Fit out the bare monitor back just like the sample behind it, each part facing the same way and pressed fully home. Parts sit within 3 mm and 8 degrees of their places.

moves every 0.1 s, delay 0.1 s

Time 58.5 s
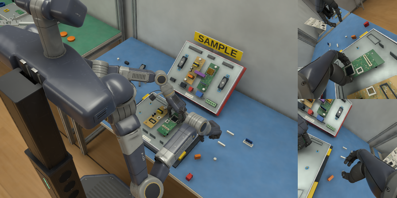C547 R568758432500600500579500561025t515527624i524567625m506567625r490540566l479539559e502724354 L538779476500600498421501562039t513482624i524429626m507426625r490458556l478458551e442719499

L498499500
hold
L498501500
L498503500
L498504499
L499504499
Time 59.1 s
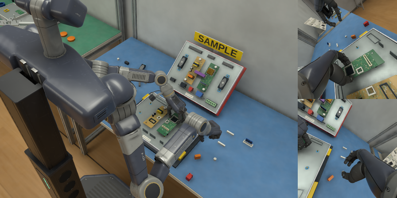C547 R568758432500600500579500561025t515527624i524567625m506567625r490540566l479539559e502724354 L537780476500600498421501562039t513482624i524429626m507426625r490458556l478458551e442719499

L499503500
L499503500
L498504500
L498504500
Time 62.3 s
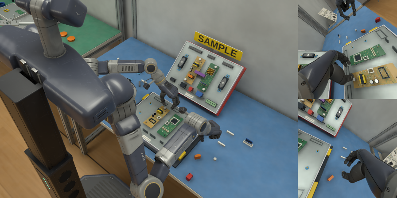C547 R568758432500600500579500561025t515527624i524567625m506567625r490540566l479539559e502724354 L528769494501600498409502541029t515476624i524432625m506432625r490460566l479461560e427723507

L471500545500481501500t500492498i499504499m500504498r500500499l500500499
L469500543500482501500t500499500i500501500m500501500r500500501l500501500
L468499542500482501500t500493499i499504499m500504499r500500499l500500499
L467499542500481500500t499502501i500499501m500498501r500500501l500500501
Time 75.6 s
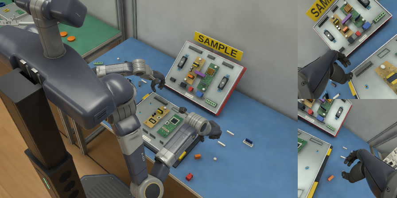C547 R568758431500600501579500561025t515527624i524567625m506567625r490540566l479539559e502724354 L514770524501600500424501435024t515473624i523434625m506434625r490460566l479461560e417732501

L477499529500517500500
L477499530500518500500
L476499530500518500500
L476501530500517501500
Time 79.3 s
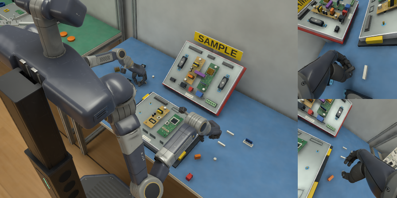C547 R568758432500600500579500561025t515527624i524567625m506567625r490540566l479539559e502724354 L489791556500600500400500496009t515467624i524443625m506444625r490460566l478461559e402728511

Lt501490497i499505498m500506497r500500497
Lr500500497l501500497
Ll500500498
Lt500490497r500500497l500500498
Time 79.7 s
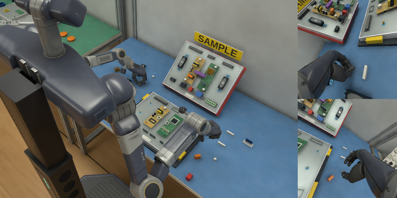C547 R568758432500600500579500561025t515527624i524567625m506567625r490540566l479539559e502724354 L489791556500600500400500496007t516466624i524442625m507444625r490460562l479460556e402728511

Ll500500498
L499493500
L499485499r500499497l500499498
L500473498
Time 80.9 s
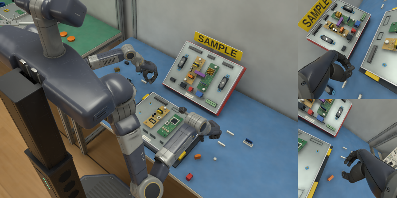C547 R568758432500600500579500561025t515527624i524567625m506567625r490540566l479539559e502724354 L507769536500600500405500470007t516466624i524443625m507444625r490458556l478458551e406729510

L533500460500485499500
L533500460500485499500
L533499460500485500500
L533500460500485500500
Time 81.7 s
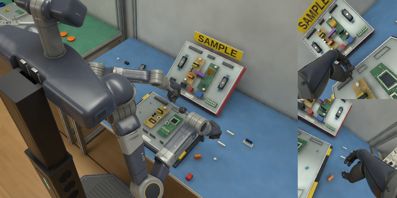C547 R568758432500600500579500561025t515527624i524567625m506567625r490540566l479539559e502724354 L537772502500600500427500432007t516466624i524443625m507444625r490457556l478458551e437723499

R498499500 L506522491
L501518498500499500500
L499511500
L498504500
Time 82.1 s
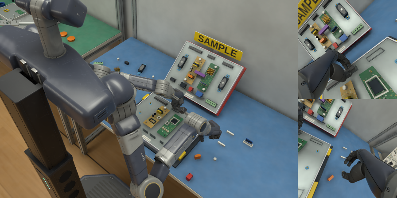C547 R568758432500600500579500561025t515527624i524567625m506567625r490540566l479539559e502724354 L541780498500600500431500428007t516466624i524443625m507444625r490457556l478458551e444721493

hold
hold
hold
L499500500
L499501500
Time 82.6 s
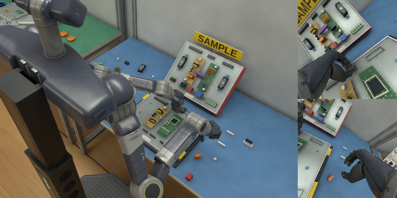C547 R568758432500600500579500561025t515527624i524567625m506567625r490540566l479539559e502724354 L541781498500600500431500428007t516466624i524443625m507444625r490457556l478458551e444721493

L499501500500501499500
L499501500
L499502500
L499504500
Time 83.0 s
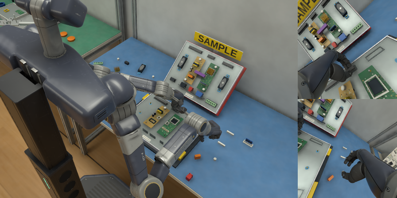C547 R568758432500600500579500561025t515527624i524567625m506567625r490540566l479539559e502724354 L541782498500600500430500429007t516466624i524443625m507444625r490457556l478458551e444721493

L499504500
L498504500
L498503500
hold
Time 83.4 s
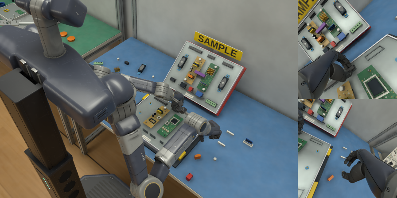C547 R568758432500600500579500561025t515527624i524567625m506567625r490540566l479539559e502724354 L541784498501600500430501429007t516466624i524443625m507444625r490457556l478458551e444721492

hold
L498501500
L498500500t500492498i499503499m499504499
L498499500t500497500i500501500m500501500
Lt500501500i500499500m500499500
L498500500t500502500i500498500m500498500
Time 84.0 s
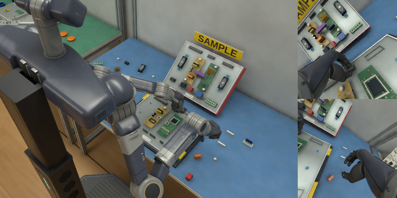C547 R568758432500600500579500561025t515527624i524567625m506567625r490540566l479539559e502724354 L541784498501600500430500429008t516466624i523442625m506444625r490457556l478458551e444721492

Lt500503500i500496500m500496500
Lt500503500
hold
Lt500500499i500498500m500496500r500500503l500501503
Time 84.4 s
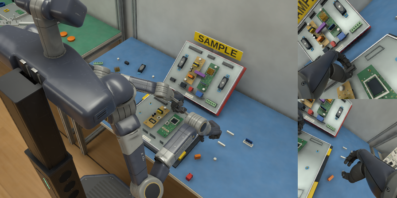C547 R568758432500600500579500561025t515527624i524567625m506567625r490540566l479539559e502724354 L541784498500600500430500429015t516469625i524439625m507441625r490457556l478458551e444721492

Lr500501503
Lt499500500r500502507l501502506
Li500499500r500501504
Lr500500504l500500503
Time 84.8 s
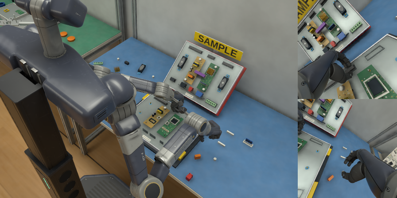C547 R568758432500600500579500561025t515527624i524567625m506567625r490540566l479539559e502724354 L541784498500600500430500429017t516470624i524437625m507437625r490459559l478460554e444721492

Lr500500502l500500502
L499498500m500499501r500500502
L498493500r500500502l501501502
L498486500t500504500i500495500m500495500l501500501
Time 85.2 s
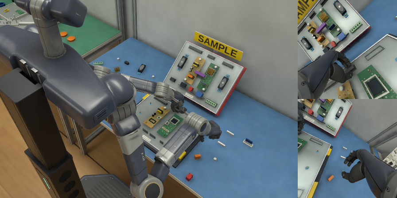C547 R568758432500600500579500561025t515527624i524567625m506567625r490540566l479539559e502724354 L541783498500600500430500429019t515470624i524436625m507436625r490459564l478461558e444721492

L495475503500501500500t500512500i500487500m500488500l501500501
L490468509500502500500i500488500r500501501
L479474520500503500500e480506520
L469484531500505500500
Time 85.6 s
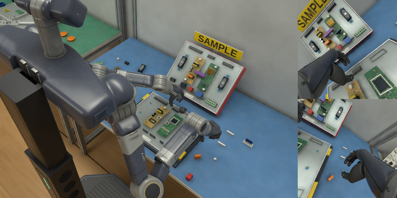C547 R568758431500600501579500561025t515527624i524567625m506567625r490540566l479539559e502724354 L538772501501600500428501430041t515481624i524425625m507425625r490459565l479461559e441722495

L464492537500506501500
L463497537500506501500
L464500537500506500500
L464500537500506500500
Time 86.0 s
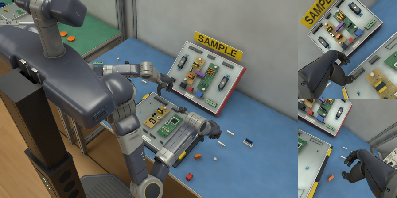C547 R568758432500600500579500561025t515527624i524567625m506567625r490540566l479539559e502724354 L522769517500600500423500437043t515482624i524424625m507424625r490460566l479461559e425728503

L463500537500505500500e466508506
L463500537500505500500
L463500537500506500500
L464499537500506500500
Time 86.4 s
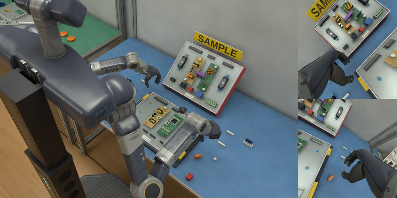C547 R568758432500600500579500561025t515527624i524567625m506567625r490540566l479539559e502724354 L506770533501600500417501443043t515482624i524424625m507424625r490460566l479461559e409732504

L464499538500506501500
L463500538500506501500
L463500537500506500500e480497506
L463500537500506500500e481495508
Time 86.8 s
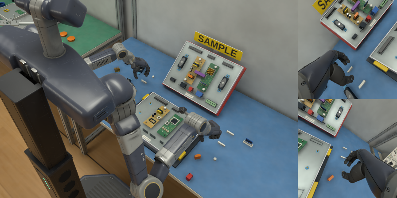C547 R568758432500600500579500561025t515527624i524567625m506567625r490540566l479539559e502724354 L490770550500600500413500451043t515482624i524424625m507424625r490460566l479461559e399733504

L464500537500506500500e484493509
L464499537500506500500
L464499537500506500500
L464500537500505500500
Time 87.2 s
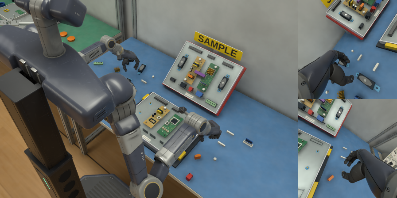C547 R568758432500600500579500561025t515527624i524567625m506567625r490540566l479539559e502724354 L474770566501600500408500460043t515482624i524424625m507424625r490460566l479461559e391731507

L464502537500505500500
L464505536500506500500
L468513531500505500500
L475521525501504500500
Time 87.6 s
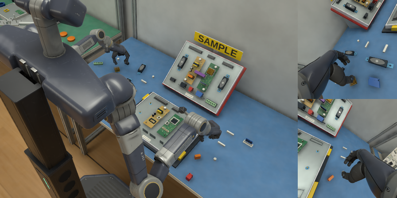C547 R568758432500600500579500561025t515527624i524567625m506567625r490540566l479539559e502724354 L458772582501600500405501467043t515482624i524424625m507424625r490460566l479461559e388726513

L483525517501503501500
L490523509
L496517503
L499510500
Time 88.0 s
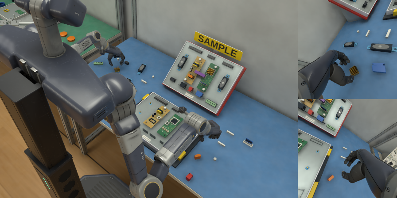C547 R568758432500600500579500561025t515527624i524567625m506567625r490540566l479539559e502724354 L451782589500600500404500471043t515482624i524424625m507424625r490460566l479461559e389723517

L499504499
L499501499
hold
hold
L499503499500501500500
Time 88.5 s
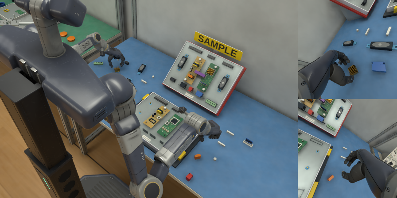C547 R568757432500600500579500561025t515527624i524567625m506567625r490540566l479539559e502724354 L451784589500600500404500471043t515482624i524424625m507424625r490460566l479461559e390724517

L500506499
L500509500
L500512499
L500511499
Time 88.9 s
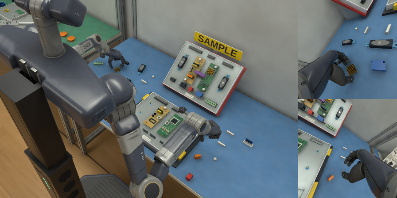C547 R568758432500600500579500561025t515527624i524567625m506567625r490540566l479539559e502724354 L451788589500600500404500471043t515482624i524424625m507424625r490460566l479461559e391723517

L499508499
hold
L500500499
Lt500495500i500504500m500505500
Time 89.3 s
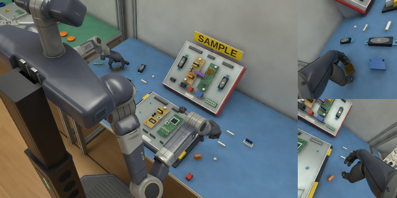C547 R568758432500600500579500561025t515527624i524567625m506567625r490540566l479539559e502724354 L452791589500600500404500471043t515482624i524424625m507424625r490460566l479461559e392724517

Lt500494500i500505500
Lm500505500
Lt500496500i500504500m500505500
Lt500496500i500504500m500505500
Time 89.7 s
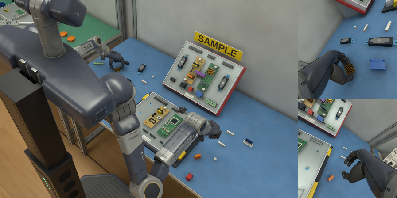C547 R568758432500600500579500561025t515527624i524567625m506567625r490540566l479539559e502724354 L452791589500600500404500471033t515477624i524428625m507429625r490460566l479461559e392724517

Lt500496500i500504500m500505500
Lt500501500i500504500m500500499
Lt500498499i500501500m500502499
Lt501491498i500503499m499505498r500500499l500500499
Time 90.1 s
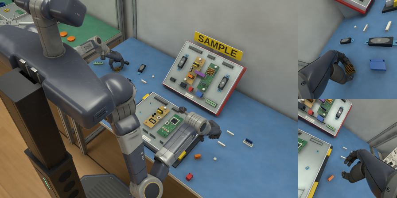C547 R568758432500600500579500561025t515527624i524567625m506567625r490540566l479539559e502724354 L452791589500600500404500471030t515477625i524432625m507432625r490460566l479461559e392723517

Lt501483496i499505499m499508498r500500497l500500497
Lt502479495i499508498m499510497
Lt501481495r500500497
Li499509498r500500497l501499498
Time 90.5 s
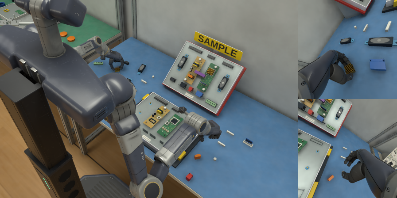C547 R568758432500600500579500561025t515527624i524567625m506567625r490540566l479539559e502724354 L452791589500600500404500471027t515474624i524432625m506433625r490460563l479461557e392724517

Ll501499498
Lr500500497l501499498
L499498499r500499497l500500498
L499493499
L499485499r500499497l500500498e493498502
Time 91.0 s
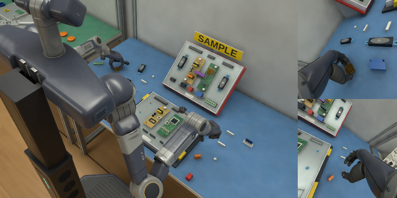C547 R568758432500600500579500561025t515527624i524567625m506567625r490540566l479539559e502724354 L452790589500600500404500471027t515474624i524432625m506433625r490459559l479460554e392724517

L500472498e489498502
L503461495500501499500e489498501
L510459484500504500500r500499499l500499499
L518463473500507500500
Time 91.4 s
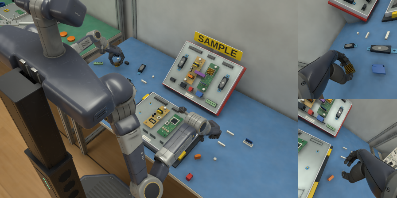C547 R568757432500600500579500561025t515527624i524567625m506567625r490540566l479539559e502724354 L453777587501600500404501473027t515474624i524432625m506433625r490459557l479460552e388723517

L525476464499509500500
L529489459499510500500r500499499l500499499
L532497457500511500500
L531499456500512500500e507505495
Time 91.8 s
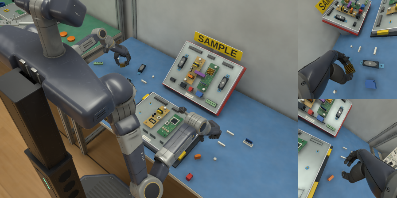C547 R568758432500600500579500561025t515527624i524567625m506567625r490540566l479539559e502724354 L465768571500600500401500487027t515474624i524432625m506433625r490458556l478458551e388726514

L531499456500512500500
L531499456500511499500
L531499457499511499500
L530500457499511500500
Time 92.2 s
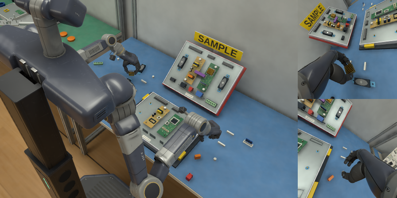C547 R568758432500600500579500561025t515527624i524567625m506567625r490540566l479539559e502724354 L480768552500600500400500504027t515474624i524432625m506433625r490457556l478458551e392728511

L530500457500511500500
L531499456500511500500e516498502
L531499456500511500500e518496504
L530499457500511499500e521496503
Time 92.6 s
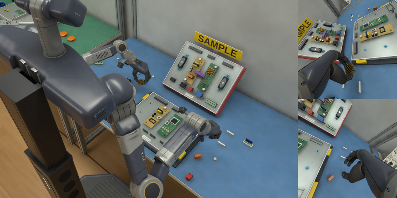C547 R568758432500600500579500561025t515527624i524567625m506567625r490540566l479539559e502724354 L494768533500600500402500522027t515474624i524432625m506433625r490457556l478458551e399729511

L530499457500511499500e523496502
L530499457500511499500e526494502
L530499457500511500500
L530499457500511500500
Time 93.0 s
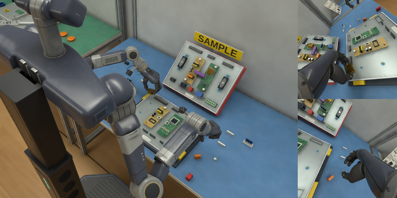C547 R568758432500600500579500561025t515527624i524567625m506567625r490540566l479539559e502724354 L509768514500600500408500538027t515474624i524432625m506433625r490457556l478458551e409727512

L531499457500511499500t500482495
L530499457499511499500
L530499457499511499500
L530500457500511499500
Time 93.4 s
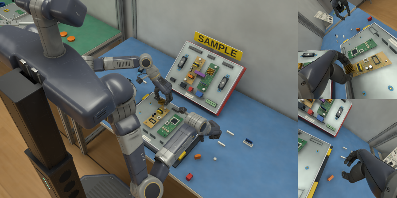C547 R568758432500600500579500561025t515527624i524567625m506567625r490540566l479539559e502724354 L523768495500600500415500553027t514474624i524432625m506433625r490457556l478458551e424722511

L528504459500510499500
L525508464500509499500e533486484
L517514475500506499500
L508518487500503499500
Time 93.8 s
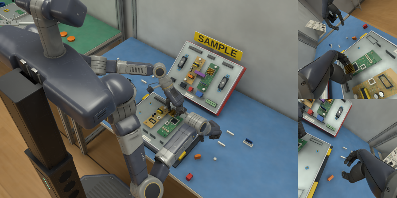C547 R568758431500600500579500561025t515527624i524567625m506567625r490540566l479539559e502724354 L536771478500600500425500566027t514474624i524432625m506432625r490457556l478458551e440716505

L502516495
L499511499
L498505501
hold
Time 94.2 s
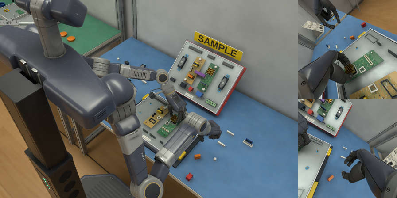C547 R568758432500600500579500561025t515527624i524567625m506567625r490540566l479539559e502724354 L538778476500600500425500567027t514474624i524432625m506432625r490457556l478458551e444716501

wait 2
L498500500
hold
L498501500500499499500
L498501499500498499500
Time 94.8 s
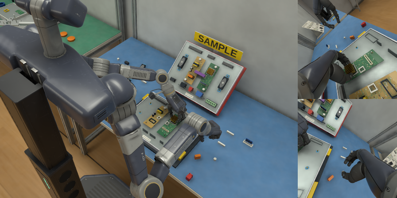C547 R568758432500600500579500561025t515527624i524567625m506567625r490540566l479539559e502724354 L538778476501600500425500567027t514474624i524432625m506432625r490457556l478458551e443716501

L498501499
L498501500
L498502500
L499502500
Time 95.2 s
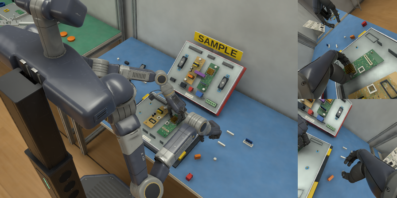C547 R568758432500600500579500561025t515527624i524567625m506567625r490540566l479539559e502724354 L537779476501600500424501565027t514474624i524432625m506432625r490457556l478458551e443717501

L499502500
L499502500
hold
L498501500
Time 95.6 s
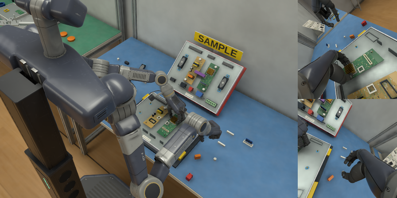C547 R568758432500600500579500561025t515527624i524567625m506567625r490540566l479539559e502724354 L537780476501600500424501565027t514474624i524432625m506433625r490457556l478458551e443717500

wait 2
L498504500t503475492i498513496m500513496
L498507500t503473491i498514496m500514495
L498510500500499500500
L498512500t503472491
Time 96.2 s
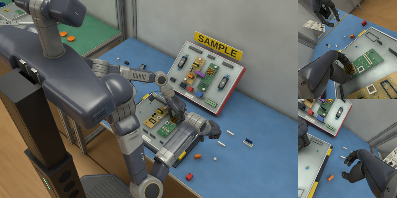C547 R568757431500600500579499561025t515527624i524567625m506567625r490540566l479539559e502724354 L538780476502600500424502565026t515474624i523433625m507433625r490457556l478458551e443717500

L497514500t503471490i499512496
L498514500
hold
L497513501
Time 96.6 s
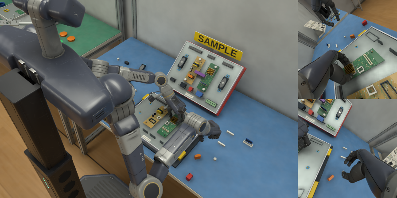C547 R568757431500600501579499561025t515527624i524567625m506567625r490540566l479539559e502724354 L538781476503600499424502565026t515476624i523435624m507435624r490457556l478458551e443718499

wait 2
L497510501
L497506501
L497502501
L497499500
L497499500
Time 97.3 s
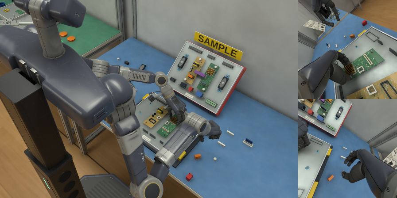C547 R568758431500600500579500561025t515527624i524567625m506567625r490540566l479539559e502724354 L538781476502600500424502565026t515475624i524434624m507434624r490457556l478458551e443718500

hold
Lm499514495
hold
hold
